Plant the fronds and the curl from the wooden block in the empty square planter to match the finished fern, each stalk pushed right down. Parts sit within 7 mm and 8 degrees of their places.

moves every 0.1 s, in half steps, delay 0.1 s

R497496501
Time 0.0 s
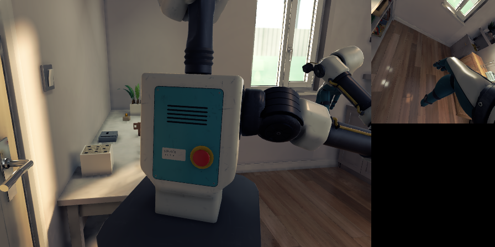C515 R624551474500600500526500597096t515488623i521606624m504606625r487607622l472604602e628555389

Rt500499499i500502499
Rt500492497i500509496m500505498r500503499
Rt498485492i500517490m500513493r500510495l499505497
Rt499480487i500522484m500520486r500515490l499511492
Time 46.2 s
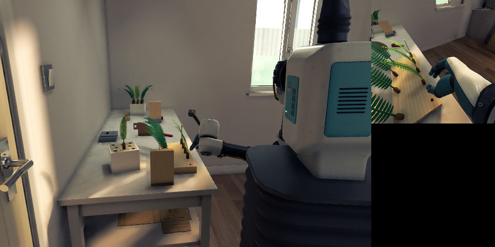C515 R511603524450575544563497578026t515527624i524567625m507567625r490540566l479539560e594590474

R498508512499506502500
R499502504500504500500
hold
hold
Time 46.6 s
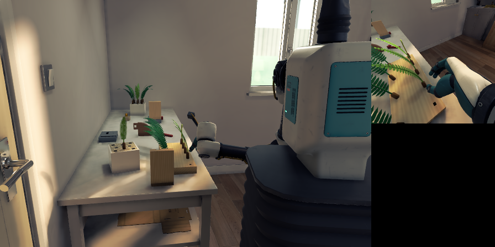C515 R511604526450574545566498575026t515527624i524567625m507567625r490540566l479539560e594590475

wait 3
R497498497
hold
R497498497
hold
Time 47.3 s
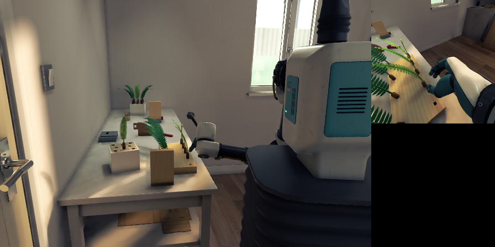C515 R510605526451574545566498575026t515527624i524567625m507567625r490540566l479539560e593590474

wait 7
R492510506
R483522514
R477532518499500497500
R477532518
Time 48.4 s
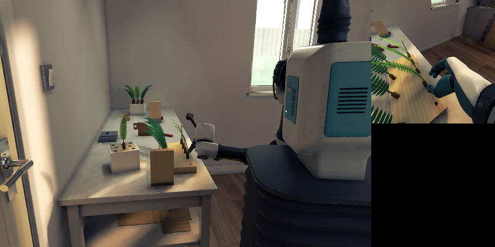C515 R508608528451574545566498575026t515527624i524567625m507567625r490540566l479539560e591590474

R478528516
R483522514
R489514507
R494506505
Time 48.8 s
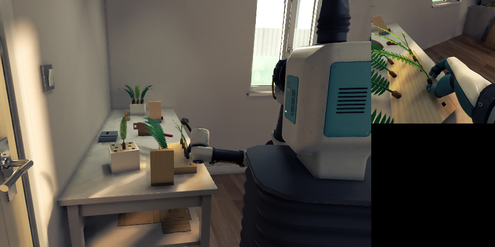C515 R504613531451575545566497575026t515527624i524567625m507567625r490540566l479539560e588591474

hold
R498498499
hold
Rt500504500i500495500m499495500
hold
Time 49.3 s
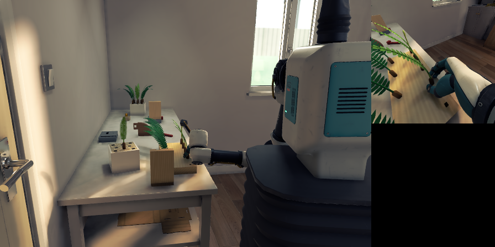C515 R504614531451575545566497575025t515527624i524567625m507567625r490540566l479539560e587591474

Ri500495500m500495500
Rt500503500i500495500m500495500
Ri500495500m500495500
Rt500503500i500495500m500495500
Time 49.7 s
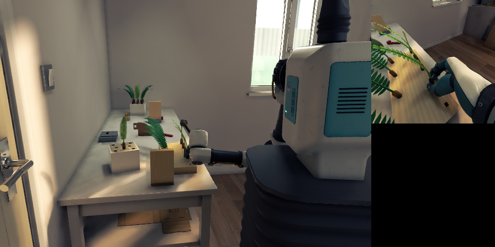C515 R504614531451575545566497575014t515532624i524560625m506560625r490540566l479539560e587591474

Rt500503501i500495500m500499500
Rt500499501i500494500m500501500
Rt500502499i499498499m500497499
Rt501508497i499497498m500494498r500501498l500501498
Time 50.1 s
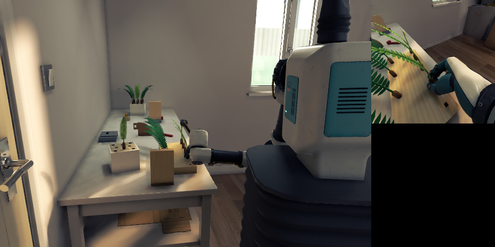C515 R504614531451575545566497575011t515532625i524555626m506559626r490540566l479539560e588591474

Rt501511497i499497498r500500497l501500497
Rr500500497l501500497
Rr500500497l501501497
Rt501508497r500500497l501500497
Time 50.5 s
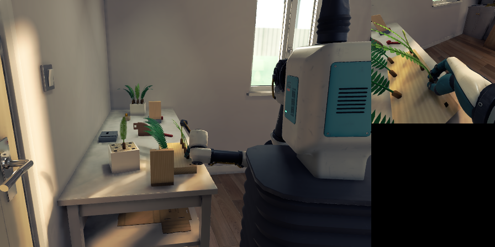C515 R504614531451575545566497575008t515534624i524556625m507558626r490540563l479539557e588591474

Ri499496498r500500497l500500498
Rr500500497l500500498
hold
R501494498i499496499r500501498l500501498
R501488498
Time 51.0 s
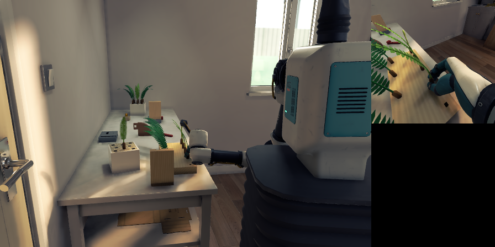C515 R504614531451575545566497575008t515534624i524556625m507558626r490540558l479540553e587591474

R501480498
R499470497r499501499l500501499
R498462499
R498458499
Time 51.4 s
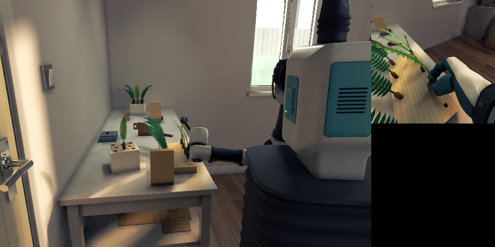C515 R504610531451575545566497575008t515534624i524555625m507558626r490542557l478541551e587590476

R499458497r500501499l500501499
R499466497
R501478498
hold
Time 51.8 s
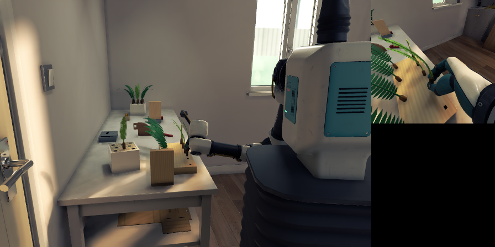C515 R504604531451575545566497576008t515534624i524556625m507558626r490542556l478542551e586589478

hold
hold
R490474497499494497500
R476450497498486493500
R454428498499476489500
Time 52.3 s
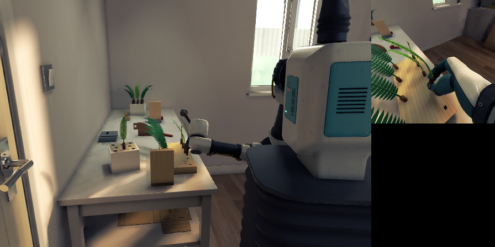C515 R503601531451576543564497577008t515534624i524556625m507558626r490542556l478542551e585588480

R437422501500468487500
R428416502500462487500
R424414503499458489500t500508498i499497499m499494497r500501500
R425416504501458492500
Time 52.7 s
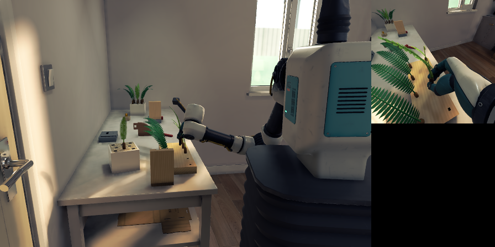C515 R491587531449580532546493589008t515534624i524556625m506558626r490542556l478542551e574585486

R427418504501458492500
R432422503501460492500
R434428502501458492500
R439440501501458492500
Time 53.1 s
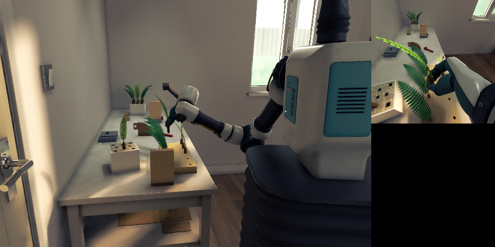C515 R477572532447583518520491598008t515534624i524556625m506557625r490543556l478542551e563579492

R444446503501458492500
R448454505498460493500t500511497i499495499
R453458504498460493500t500512496i499495498m500494497
R457464503498460493500t500513496i499494498m500493497
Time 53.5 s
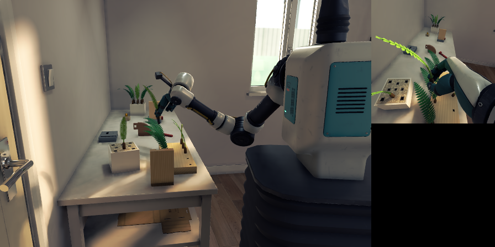C515 R466563533449586503492492599008t515534624i523556626m506557625r490543556l478542551e557572498

R460464502498458493500
R461466502495458494500
R466468502495460496500
R475472500496466499500
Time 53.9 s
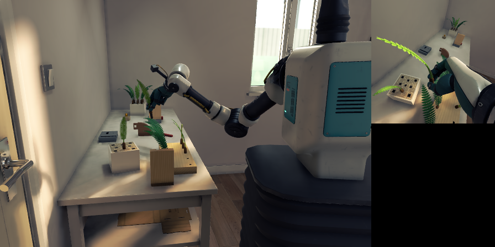C515 R458558533455588488465495593007t515534624i524555625m506558625r490543556l478542551e553564504

R483474501497472501500
R492484499t500510497i499496498m500494497
R497490497499492502500t500508498i499497499m500495498
R501496496500498500500
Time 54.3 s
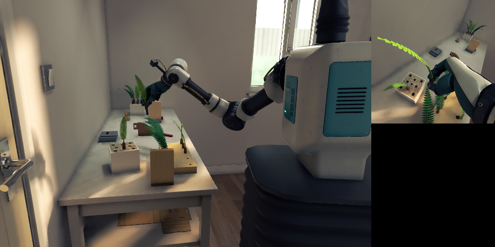C515 R455554533458588479450497587007t515534624i524555625m506558625r490543556l478542551e553560507

hold
hold
B499498502
B497493506
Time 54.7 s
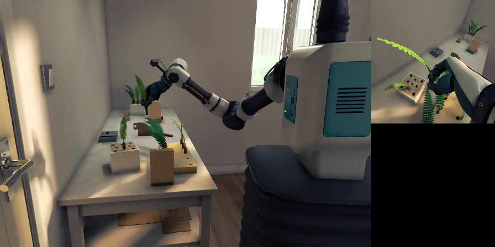C515 R455554533458588479450497586008t515534624i524556625m506558625r490543556l478542551e553560507

B493486513
B490478520
B487472525
B485467529
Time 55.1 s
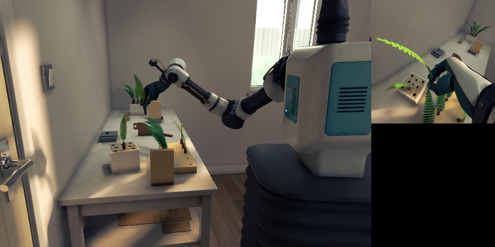C515 R453554533459588477446497584008t515534624i524556625m506558625r490543556l478542551e552560514

B483464533
B483462535
B484462534
B484464533
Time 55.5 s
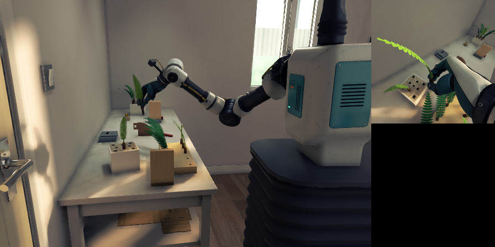C515 R449554536461588473438497579008t515534624i524556625m506558625r490543556l478542551e549560525

B485467529
B487472525
B490478520
B493486513
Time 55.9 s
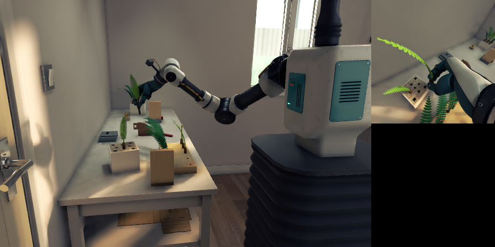C515 R445554537464588470432497573008t515534624i524556626m506558625r490543556l478542551e546560533

B497493506
B498496504
B494493508
B488487515
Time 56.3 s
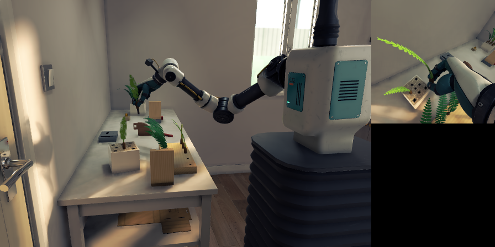C515 R444554536464588469430497572008t515534624i524556625m506558625r490543556l478542551e545560535

B483480521
R508496509 B480474526
B477470530
B475468534
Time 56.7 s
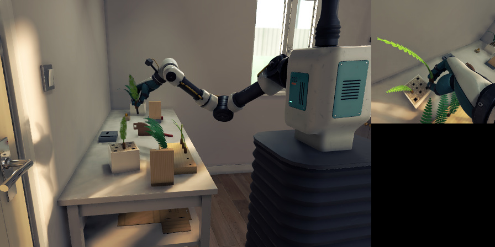C515 R444554536466588467426497567008t515534624i524556625m506558625r490543556l478542551e545560543

B474467535
B474467534
B476470531
B479473528
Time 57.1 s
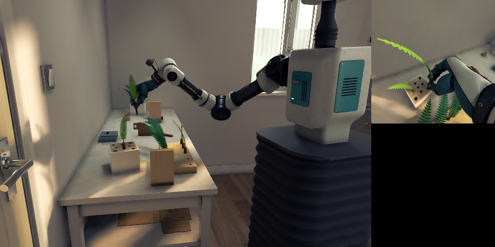C515 R443554536470588464420497559008t515534624i524556625m506558625r490543556l478542551e543560551

B482477524
B486483518
B491490511
hold
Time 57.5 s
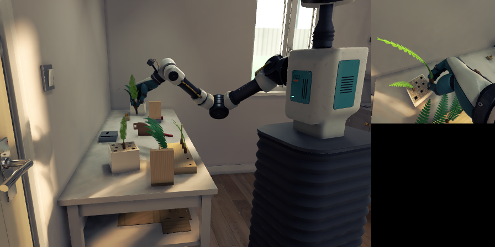C515 R443554535472588462416497554008t515534624i524556626m506558625r490543556l478542551e541560556

B498496504
B497490509
B494482516
B491475522
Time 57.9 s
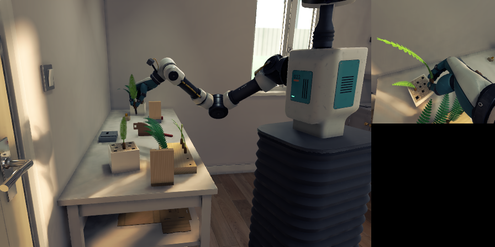C515 R442554533473588462415496552008t515534624i524556625m506558625r490543556l478542551e539560558

B489469526
B488464531
B487461533
B486459536
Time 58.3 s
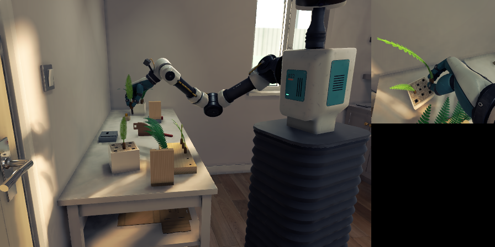C515 R436554535476588459411497545008t515534624i524556625m506558625r490543556l478542551e531560567

B486459536
B487460535
B488462532
B489466529
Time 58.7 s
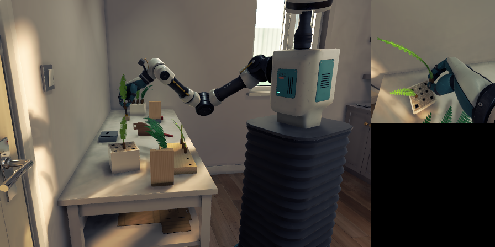C515 R430554534480588457407497536008t515534624i524556626m506558625r490543556l478542551e521560575

B490471526
B492477521
B494484515
B496491508
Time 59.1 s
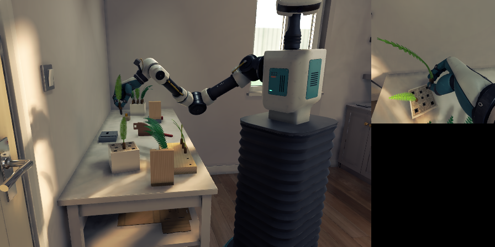C515 R425554532484588456404497529008t515534624i524556626m506558625r490543556l478542551e514560579

B498496504
B497495505
B493490511
B487483517
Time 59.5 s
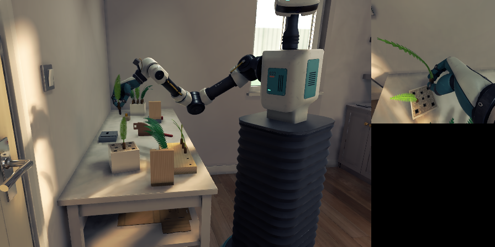C515 R425554530484588456404497527008t515534624i524556626m506558625r490543556l478542551e513560581

B483477523
B480472527
B478468531
B476466534
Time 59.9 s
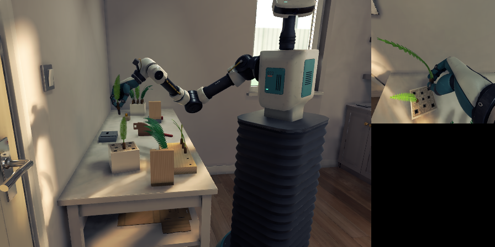C515 R424554532487588454402497521008t515534624i524556626m506558625r490543556l478542551e508560588

B476465535
B476465535
B477466534
B478468532
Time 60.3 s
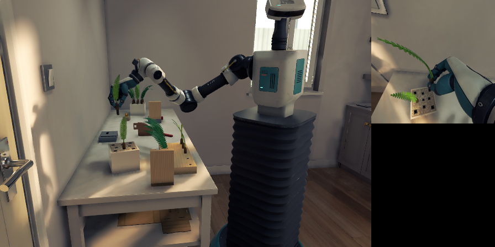C515 R423554530492588453401497510008t515534624i524556626m506558625r490543556l478542551e500560594

B480471529
B483476525
B487482518
B491487512
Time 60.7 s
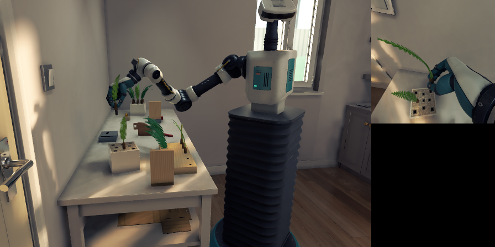C515 R422554529496588453400497502008t515534624i524556626m506558625r490543556l478542551e495560598

B495493507
hold
hold
hold
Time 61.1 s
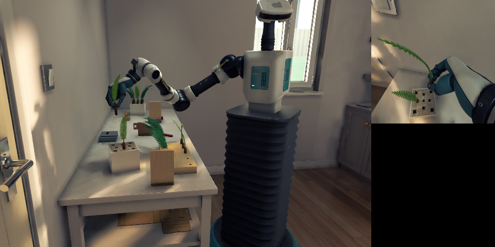C515 R422554529497588453400497501008t515534624i524556626m506558625r490543556l478542551e494560599

hold
hold
hold
hold
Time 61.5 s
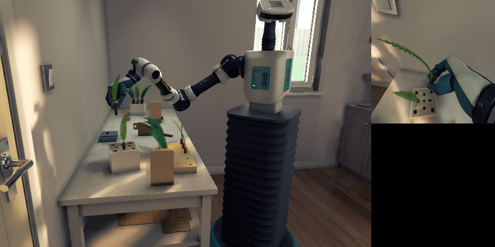C515 R421554528497588453400497501008t515534624i524556626m506558625r490543556l478542551e494560599

hold
R504496499500498500500
R504502495501492498500
R502508492501484496500
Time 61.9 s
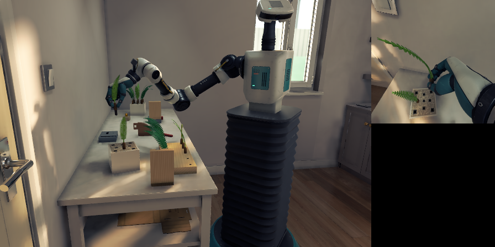C515 R422554528497588453400497500008t515534624i524556626m506558625r490543556l478542551e493560599

R502516486499474496500
R501520484497466495500
R500524485498462493500
R500524487495460494500
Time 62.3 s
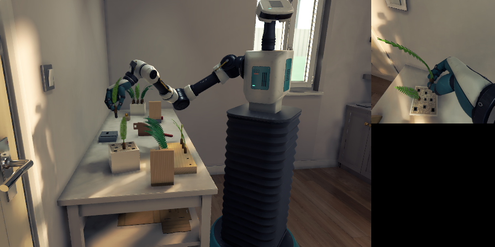C515 R422559526509588453402501482008t515534624i524556626m506558625r490543556l478542551e492558601

R502524492495460494500t500510497m499494497
R504524495495460496500
R504524499495462496500t501511496i499496498m500493497
R506526502492462498500t501512496i499495498
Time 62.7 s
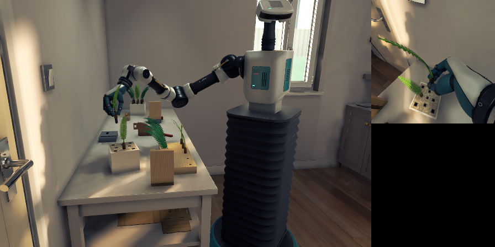C515 R422564524525586456410503456008t515534624i523556626m505558625r490543556l478542551e491555602

R506530506492462498500m500492497
R510534509492462499500t500511497
R513540512492462499500
R517544518492462499500
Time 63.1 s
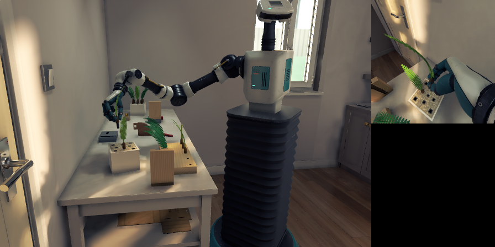C515 R424571525537584459424502435007t515534624i524556625m506557626r490543556l478542551e490553603

R522550524492462499500
R525552527492462499500t500513496
R525548527492468499500
R522536522492474499500
